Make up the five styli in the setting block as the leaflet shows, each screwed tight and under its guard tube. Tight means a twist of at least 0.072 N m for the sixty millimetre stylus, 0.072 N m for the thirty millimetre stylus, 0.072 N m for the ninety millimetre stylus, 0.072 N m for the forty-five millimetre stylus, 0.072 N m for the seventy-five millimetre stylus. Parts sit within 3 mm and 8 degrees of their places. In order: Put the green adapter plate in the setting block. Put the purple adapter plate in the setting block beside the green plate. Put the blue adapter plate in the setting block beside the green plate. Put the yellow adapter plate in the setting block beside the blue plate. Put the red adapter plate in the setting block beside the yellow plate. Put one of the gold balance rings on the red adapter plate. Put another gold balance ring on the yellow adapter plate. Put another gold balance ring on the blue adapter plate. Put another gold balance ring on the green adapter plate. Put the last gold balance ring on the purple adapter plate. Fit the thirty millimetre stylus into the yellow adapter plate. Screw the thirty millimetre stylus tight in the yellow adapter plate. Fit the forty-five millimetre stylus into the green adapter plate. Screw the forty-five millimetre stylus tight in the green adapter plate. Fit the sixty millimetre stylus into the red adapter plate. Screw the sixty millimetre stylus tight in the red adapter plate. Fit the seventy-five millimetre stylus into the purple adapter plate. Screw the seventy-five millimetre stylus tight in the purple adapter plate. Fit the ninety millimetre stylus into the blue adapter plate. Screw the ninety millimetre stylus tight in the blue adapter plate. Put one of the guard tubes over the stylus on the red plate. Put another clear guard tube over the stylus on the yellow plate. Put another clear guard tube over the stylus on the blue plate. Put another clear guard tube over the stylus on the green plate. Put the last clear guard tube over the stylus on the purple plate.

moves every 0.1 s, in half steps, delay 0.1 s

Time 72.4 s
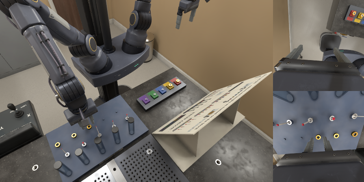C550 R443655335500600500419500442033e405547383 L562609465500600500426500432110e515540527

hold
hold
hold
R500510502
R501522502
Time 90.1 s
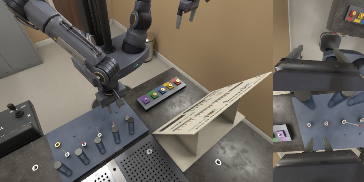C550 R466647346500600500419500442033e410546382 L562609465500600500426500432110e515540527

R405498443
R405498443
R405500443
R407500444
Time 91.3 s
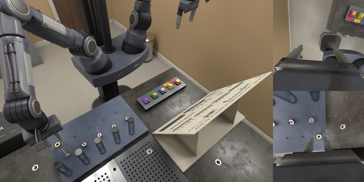C550 R415654315500600501419500442033e398554379 L562609465500600500426500432110e515540527

hold
R500500502
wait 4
R501498502
hold
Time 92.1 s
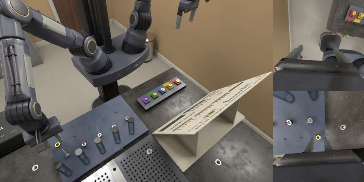C550 R415655315500600500419500442033e398554378 L562609465500600500426500432110e515540527

R501498502
hold
hold
hold
R500508502
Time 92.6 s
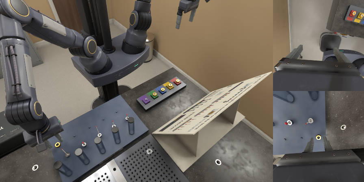C550 R415655315500600500419500442033e398554378 L562609465500600500426500432110e515540527

R501520502
R501524502
R500522502
hold
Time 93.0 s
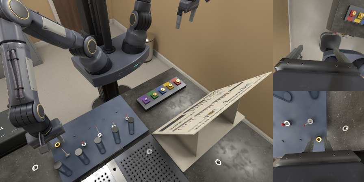C550 R415660315500600500419500442033e397556376 L562609465500600500426500432110e515540527

R500502502
hold
R500500502500500500467
hold
R500498502
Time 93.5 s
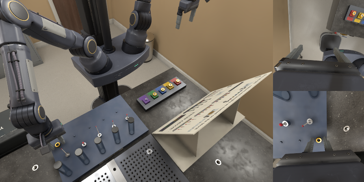C550 R415661315500600500419500442033e397556376 L562609465500600500426500432110e515540527

hold
hold
hold
hold
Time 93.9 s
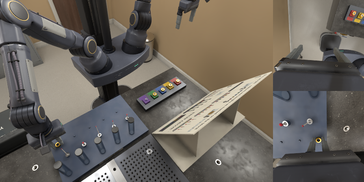C550 R415660315500600500419500442019e397556376 L562609465500600500426500432110e515540527

hold
R500488502
R501468502
R521454515
R553454536
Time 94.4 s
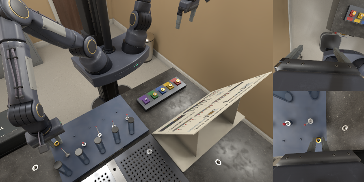C550 R417655316500600500419500442019e398553379 L562609465500600500426500432110e515540527

R578464550
R587476555
R591484558
R591486558
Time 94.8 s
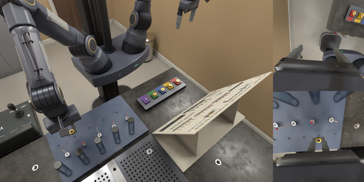C550 R435649327499600500419499442019e404547384 L562609465500600500426500432110e515540527

R593488558e513492505
R591490558500500498500e513496497
R591490558
R595488559
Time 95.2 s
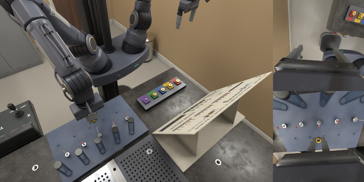C550 R456647339500600500419500442019e408546384 L562609465500600500426500432110e515539527

R593488558
R591490558
R591488558
R593488558
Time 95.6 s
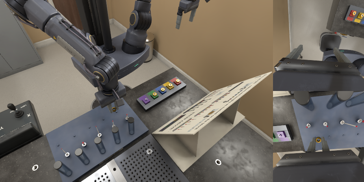C550 R476645352500600500419500442019e415547380 L562609465500600500426500432110e515539527

R593488558e548514471
R591490558e554518472
R589494555e562518476
R587500555e569518480
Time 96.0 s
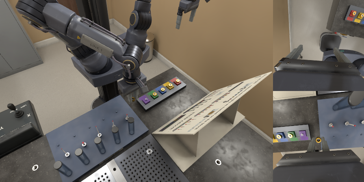C550 R497643364500600500419500442019e427550374 L562609465500600500426500432110e515540527

R571508546e562516482
R542518529
R519518513
R505512505
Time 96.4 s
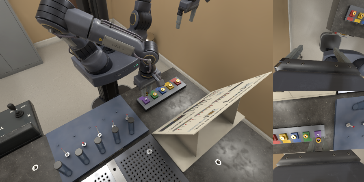C550 R508646371500600500419500442019e438553371 L562609465500600500426500432110e515539527

hold
hold
R498500500
hold
hold
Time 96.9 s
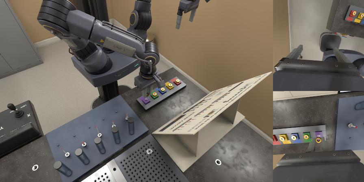C550 R508647371500600500419500442019e438553371 L562609465500600500426500432110e515539527

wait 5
R496516499
R496532499
R496534501
R498526501
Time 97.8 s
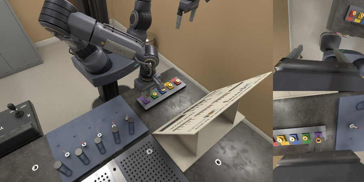C550 R508652370500600500419500442019e439555370 L562609465500600500426500432110e515539527

R498522501
R500518502
hold
hold
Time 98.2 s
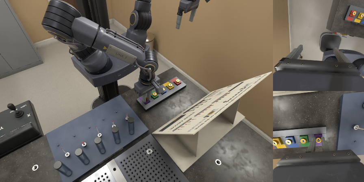C550 R508656371500600500419500442019e441556369 L562609465500600500426500432110e515539527

R498500500
hold
R498500500500500500510
hold
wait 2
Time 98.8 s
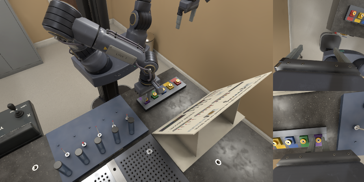C550 R508656370500600500419500442029e441556369 L562609465500600500426500432110e515539527

R498496501
R496478501
R491458494
R467446473
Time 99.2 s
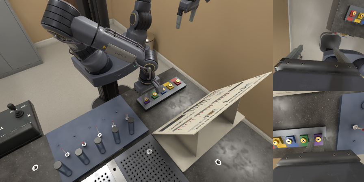C550 R507652370500600500419500442029e439554370 L562609465500600500426500432110e515539527

R444446453
R427456439e427482519
R420466433e432486518
R416474432e439486522
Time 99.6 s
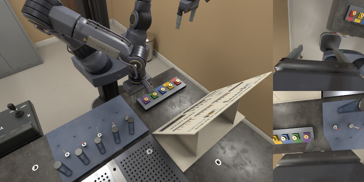C550 R492642357500600500419500442029e424550375 L562609465500600500426500432110e515540527

R418476432e449488522
R416478430
R416478430
R416478430
